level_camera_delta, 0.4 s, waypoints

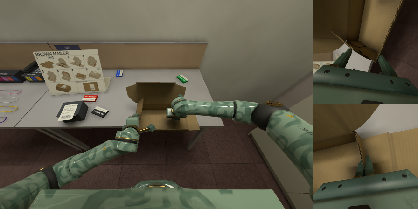R 110 575 358, 0 94 34, 100 0 0, 2. L -105 497 267, -2 71 71, 1 71 -71, 80. Base. Head 0 52. Camera 1343, 0 78 62, 100 0 0

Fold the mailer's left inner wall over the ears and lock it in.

R501512499498499500498 L520515525475500499500 B500500499
